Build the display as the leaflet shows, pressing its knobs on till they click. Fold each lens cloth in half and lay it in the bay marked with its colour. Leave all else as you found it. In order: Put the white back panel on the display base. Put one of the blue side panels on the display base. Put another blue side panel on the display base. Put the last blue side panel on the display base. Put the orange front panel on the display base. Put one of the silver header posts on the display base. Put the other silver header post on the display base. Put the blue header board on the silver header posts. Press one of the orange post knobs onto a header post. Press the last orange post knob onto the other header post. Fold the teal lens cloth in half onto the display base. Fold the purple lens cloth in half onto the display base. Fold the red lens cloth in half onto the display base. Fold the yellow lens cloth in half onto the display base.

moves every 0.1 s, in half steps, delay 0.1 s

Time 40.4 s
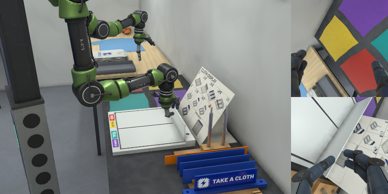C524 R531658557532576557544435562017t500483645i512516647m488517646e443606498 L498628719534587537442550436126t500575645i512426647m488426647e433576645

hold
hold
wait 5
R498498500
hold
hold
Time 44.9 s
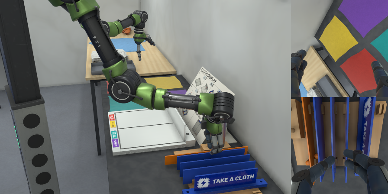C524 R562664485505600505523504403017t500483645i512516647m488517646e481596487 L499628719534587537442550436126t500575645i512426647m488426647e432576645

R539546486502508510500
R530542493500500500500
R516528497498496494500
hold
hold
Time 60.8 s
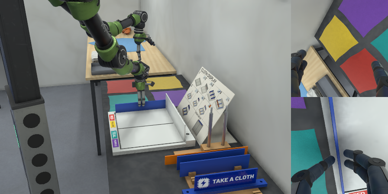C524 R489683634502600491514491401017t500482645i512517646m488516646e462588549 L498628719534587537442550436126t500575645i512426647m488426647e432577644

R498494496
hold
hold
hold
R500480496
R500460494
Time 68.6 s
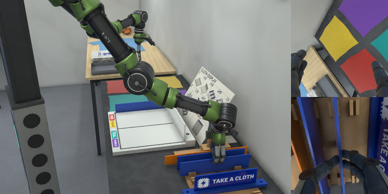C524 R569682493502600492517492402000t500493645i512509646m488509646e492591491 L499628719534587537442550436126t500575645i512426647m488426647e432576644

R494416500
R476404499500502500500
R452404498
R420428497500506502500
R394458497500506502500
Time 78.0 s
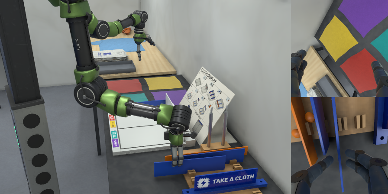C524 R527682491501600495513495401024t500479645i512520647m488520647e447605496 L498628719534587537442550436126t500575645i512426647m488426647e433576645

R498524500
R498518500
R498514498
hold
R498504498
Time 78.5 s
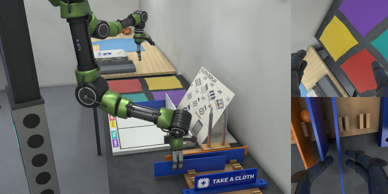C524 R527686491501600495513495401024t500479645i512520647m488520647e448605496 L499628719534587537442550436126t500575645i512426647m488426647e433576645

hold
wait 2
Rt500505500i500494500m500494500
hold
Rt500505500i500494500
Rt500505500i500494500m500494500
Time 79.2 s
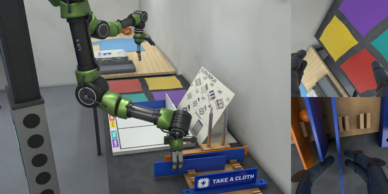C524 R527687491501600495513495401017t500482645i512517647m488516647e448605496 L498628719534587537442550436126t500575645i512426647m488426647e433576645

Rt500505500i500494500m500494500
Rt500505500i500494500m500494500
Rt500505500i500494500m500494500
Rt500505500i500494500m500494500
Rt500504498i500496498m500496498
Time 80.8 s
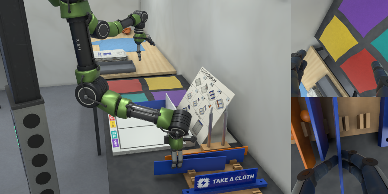C524 R527686491501600495513495401000t500491644i512507647m488507646e448605496 L499628719534587537442550436126t500575645i512426647m488426647e433576645

R500490498
R500490500
R498490500
hold
R498496498
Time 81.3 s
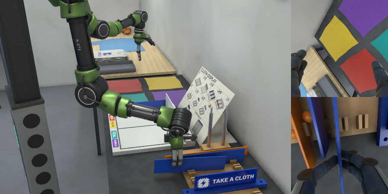C524 R527684491501600495513495401000t500491644i512507647m488507646e447605496 L499628719534587537442550436126t500575645i512426647m488426647e433576645

hold
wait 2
R498496500
R498492500
R498490500
R498488498
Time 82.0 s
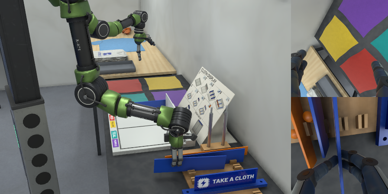C524 R527684491500600495513495401000t500491644i512507647m488507646e447605496 L499628719534587537442550436126t500575645i512426647m488426647e433576645

R498486498
R500486498
R500488500
R498490500
R498492500
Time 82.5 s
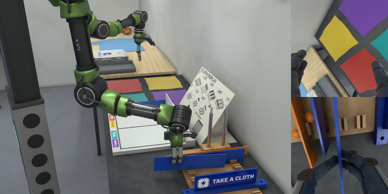C524 R527681491500600495513495401000t500491644i512507647m488507646e447605496 L499628719534587537442550436126t500575645i512426647m488426647e433576645

R498494498
hold
hold
hold
R498490498500500498500
R496480498
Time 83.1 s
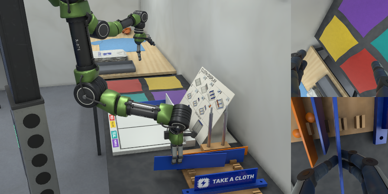C524 R527681491500600495513495401000t500491644i512507647m488507646e446605496 L499628719534587537442550436126t500575645i512426647m488426647e433576645

R492466498498500496500
R488454499498500496500
R484444499498500494500
R478440499498500494500
R466448499498502494500
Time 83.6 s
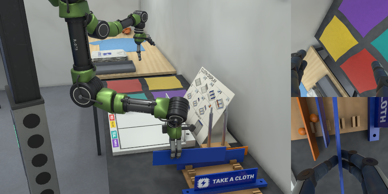C524 R525673491503600493513493401000t500491644i512507647m488507646e443606497 L499628719534587537442550436126t500575645i512426647m488426647e433576645

R452458502
R442472502500504498500
R436484503
R432494503500504500500
R430498505500504500500
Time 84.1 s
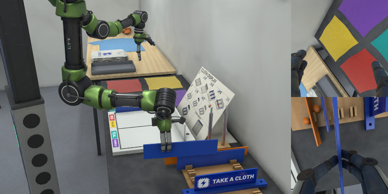C524 R515666491505600493511492401000t500491644i512507647m488507646e432605500 L498628719534587537442550436126t500575645i512426647m488426647e433576645

R430498507
R432500509500504500500
R435500515
R437500521
R447500526
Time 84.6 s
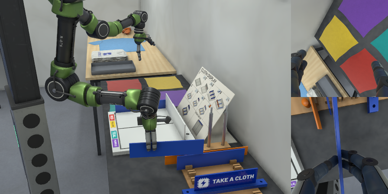C524 R501666494505600492508492401000t500491644i512507647m488507646e418602505 L498628719534587537442550436126t500575645i512426647m488426647e433576645

R465500520t500521489i500480490
hold
R494500502
hold
hold
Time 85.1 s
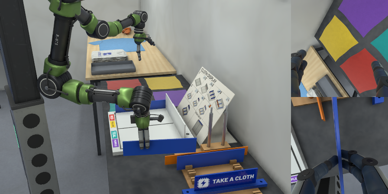C524 R495666497505600492508492401000t500491644i512507647m488507646e411600506 L498628719534587537442550436126t500575645i512426647m488426647e433576645

hold
R502492504
R507482512500500498500
R513470521500498498500
R515462529
R520456537500496498500
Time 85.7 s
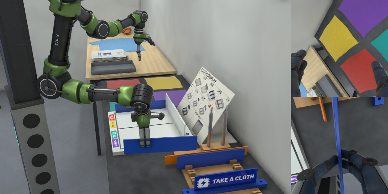C524 R496664499505600492508492401000t500491644i512507647m488507646e411600504 L498628719534587537442550436126t500575645i512426647m488426647e433576645

R518456547
R512462558502496500500
R505470566502496500500
R499480570
R491490572502496498500
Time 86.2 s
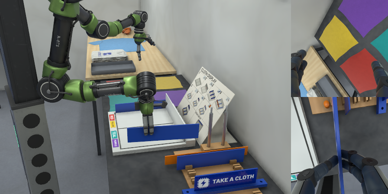C524 R500656509505600492511492401000t500491644i512507647m488507646e412601498 L498628719534587537442550436126t500575645i512426647m488426647e433576645

R487496573
R485498575502496500500
R485498575
R485498575502496500500
R485498573
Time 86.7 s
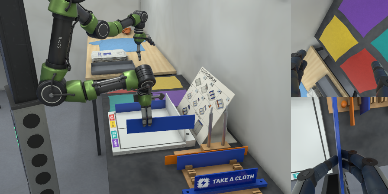C524 R498655525506600492513491401000t500491644i512507647m488507646e413601490 L498628719534587537442550436126t500575645i512426647m488426647e433576645

R483498573
R481500573502498498500
R479500573
R475500571502496500500
R473500571
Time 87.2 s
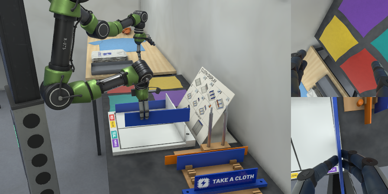C524 R494655541506600492515491401000t500491644i512507647m488507646e419602484 L498628719534587537442550436126t500575645i512426647m488426647e433576645

R469502569t500520489i500479488
R469502569
R467502567
R465502568
R465502568
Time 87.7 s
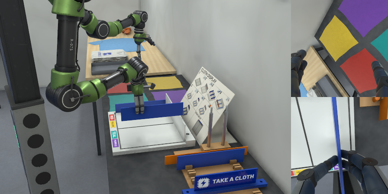C524 R489656556506600492516492402000t500491644i512507647m488507646e426603482 L498628719534587537442550436126t500575645i512426647m488426647e433576645

R465502568502498500500
R467504567
R469508567
R471518563
R475530559
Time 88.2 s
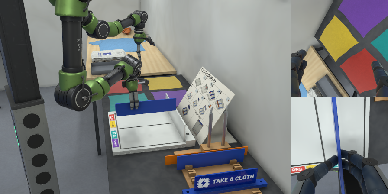C524 R482657570506600493517492402000t500491644i512507647m488507646e434604485 L498628719534587537442550436126t500575645i512426647m488426647e433576645

R482546549
R488556539
R495566528
R499568520
R503568516
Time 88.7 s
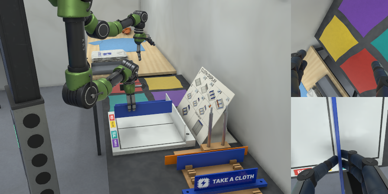C524 R478667581506600493517492402000t500491644i512507646m488507646e438605491 L498628719534587537442550436126t500575645i512426647m488426647e433576645

R503560514
R502550510
R500536506
R500522504
hold
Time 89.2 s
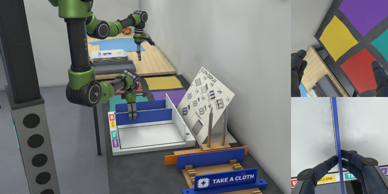C524 R479679584506600493517492402000t500491644i512507647m488507646e440606494 L498628719534587537442550436126t500575645i512426647m488426647e433576645

hold
hold
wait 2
R502500498498500498500
R504502498
R504504500
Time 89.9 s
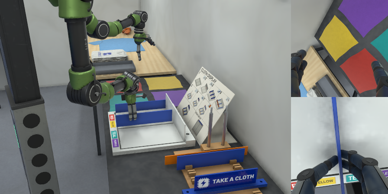C524 R479681584506600493517492402000t500491644i512507647m488507646e441606495 L498628719534587537442550436126t500575645i512426647m488426647e433576645

R506506500498500500500
R506508500498500500500
R506508500496500498500
R506506500
R504504498
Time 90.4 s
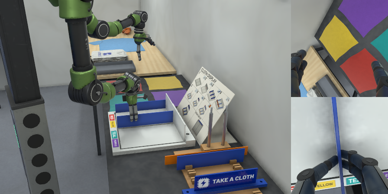C524 R481682585506599490517490402000t500491644i512507647m488507646e442606497 L498628719534587537442550436126t500575645i512426647m488426647e433576645

R504504498
R502502498500500500500
hold
Rt500520490m500481491
hold
hold
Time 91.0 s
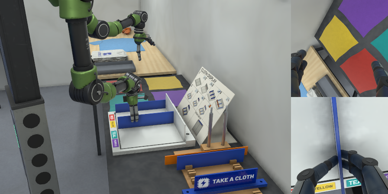C524 R481683585506599490517489402000t500491645i512507647m488507646e442606498 L498628719534587537442550436126t500575645i512426647m488426647e433576645

hold
R500498498498500500500
hold
R500500496
R500504496
R500506496
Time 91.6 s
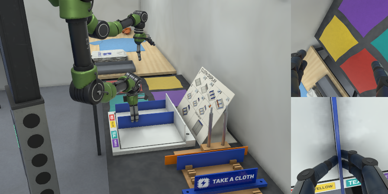C524 R481683585506599489517488402000t500491645i512507646m488507646e442606499 L498628719534587537442550436126t500575645i512426647m488426647e433576645

R500508498
R500508498
R500508498
R500508498
R498508498
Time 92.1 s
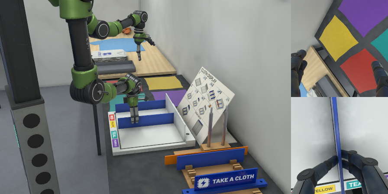C524 R481685585506599489517488402000t500491645i512507646m488507646e443606499 L498628719534587537442550436126t500575645i512426647m488426647e433576645

R498510498
R498508498
R500508498
hold
R500506496
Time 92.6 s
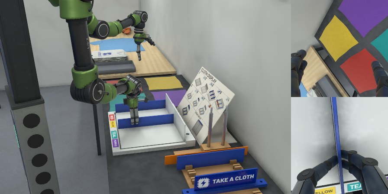C524 R481687585506599489517488402000t500491645i512507646m488507646e443606500 L498628719534587537442550436126t500575645i512426647m488426647e433576645

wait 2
Rt500515493i500484492m500486493
Rt500505498i500494498m500495498
R500504496t500499500i500501500m500501500
Rt500498500i500502500m500502500
Rt500497500i500503500m500503500
Rt500496500i500504500m500504500
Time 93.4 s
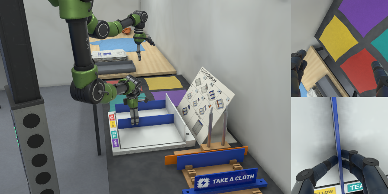C524 R481688585506599489517488402003t500489645i512509647m488509647e443606500 L498628719534587537442550436126t500575645i512426647m488426647e433576645

Rt500490500i500510500m500511500
Rt500492501m500509500
Rt500495501
Ri500503500
hold
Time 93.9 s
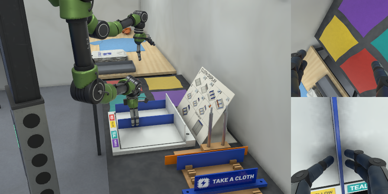C524 R481688585506599489517488402022t500480646i512519647m488519647e443606500 L498628719534587537442550436126t500575645i512426647m488426647e433576645

hold
R500496498
hold
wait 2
R498480498
R498460496
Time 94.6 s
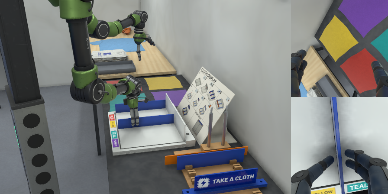C524 R481687585506599489517488402022t500480646i512519647m488519647e443606500 L498628719534587537442550436126t500575645i512426647m488426647e433576645

R500432496
R505418488
R524424461500502500500
R545444428500502502500
R562466403500504502500
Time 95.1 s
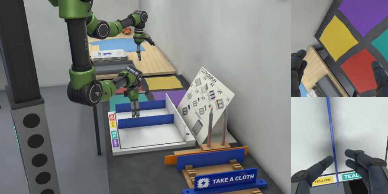C524 R484674581506599489517488402022t500480646i512519647m488519647e441606496 L498628719534587537442550436126t500575645i512426647m488426647e433576645

R569482391502504502500
R571490389502504502500
R573492387
R571494387500504502500
R573494387
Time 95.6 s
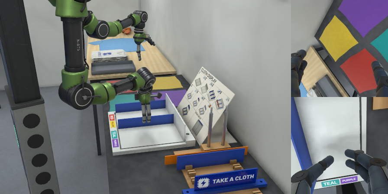C524 R498670559504600491515490402022t500480646i512519647m488519647e434605490 L498628719534587537442550436126t500575645i512426647m488426647e433576645

R573494387500504502500
R575494387
R577494389502504500500
R581496390
R586496396500502502500
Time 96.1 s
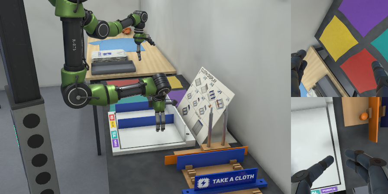C524 R514669536502600492512492401022t500480646i512519647m488519647e433605494 L498628719534587537442550436126t500575645i512426647m488426647e433576645

R592496402500500502500
R598496408
R604498415
R611498427500498500500
R617500437500496500500
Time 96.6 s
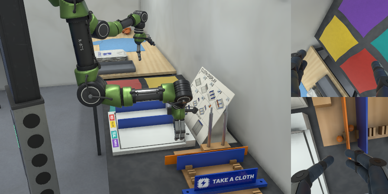C524 R534669517501600494512493401022t500480646i512519647m488519647e447605498 L498628719534587537442550436126t500575645i512426647m488426647e433576645

R622500445502494500500
R622502451502494500500
R612506459500494500500
R597512466
R569522475500496500500
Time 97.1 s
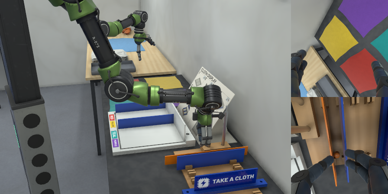C524 R559670507501600495516495401022t500480646i512519647m488519647e473600496 L499628719534587537442550436126t500575645i512426647m488426647e432576645

R541530484
R520538491
R506542496500500498500
R500544498
R498544500
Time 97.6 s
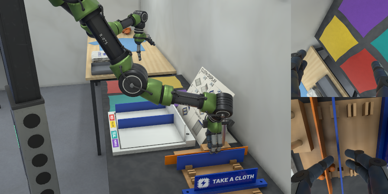C524 R566677504501600495517495402022t500480646i512519647m488519647e486594495 L499628719534587537442550436126t500575645i512426647m488426647e432576644

R498542500
R498538500
R498530500
R498522498
hold
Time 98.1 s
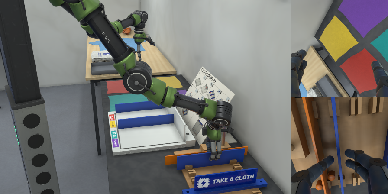C524 R567686504501600495517495402022t500480646i512519647m488519647e490592494 L499628719534587537442550436126t500575645i512426647m488426647e432576645

hold
R498500500
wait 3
Rt500506500i500494500m500495500
hold
Rt500506500m500495500
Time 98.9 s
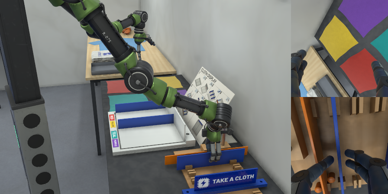C524 R567687504501600495517495402020t500481646i512518647m488518647e492591494 L499628719534587537442550436126t500575645i512426647m488426647e432576645

Rt500506500i500494500m500495500
Rt500506500i500494500m500495500
Rt500506500i500494500m500495500
Rt500506500i500494500m500495500
Rt500501499i500499499m500495500
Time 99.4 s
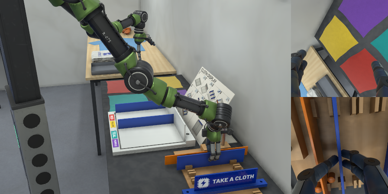C524 R567687504501600495517495402003t500490646i512510647m488511647e492591494 L499628719534587537442550436126t500575645i512426647m488426647e432576645

Rt500506498i500495498m500497499
Rt500515492i500488494m500490495
Rt500523487i500482491m500484491
Rt500525485i500480490m500482490
Rt500523486m500482491
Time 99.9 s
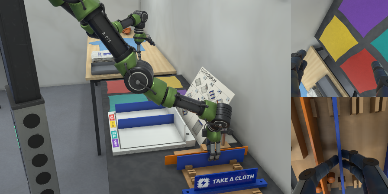C524 R567687504501600495517495402000t500492645i512509647m488509647e492591494 L499628719534587537442550436126t500575645i512426647m488426647e432576645

Rt500523487i500480490
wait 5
R498496500
hold
hold
hold
R496494498
R498492498
R496488498
R496484500
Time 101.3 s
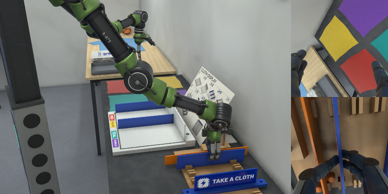C524 R567687504501600495517495402000t500493645i512509647m488509646e491592494 L499628719534587537442550436126t500575645i512426647m488426647e432576644

R496480500
R498480500
R498480500
R498478500
R498478500
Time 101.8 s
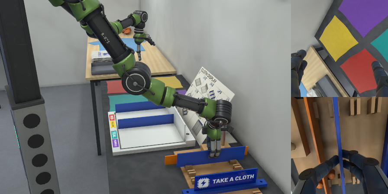C524 R567684504501600495517495402000t500493645i512509647m488509646e489593494 L499628719534587537442550436126t500575645i512426647m488426647e432576644

R498480500
R498484498
R496488498
hold
hold
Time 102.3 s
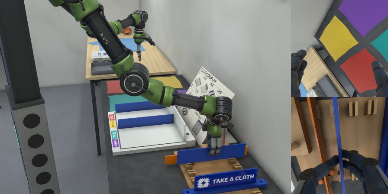C524 R567680504501600495517495402000t500493645i512509647m488509646e487594495 L499628719534587537442550436126t500575645i512426647m488426647e432576645

hold
R492488498
R486480499
R476468495
R466460493t500522488m500481491
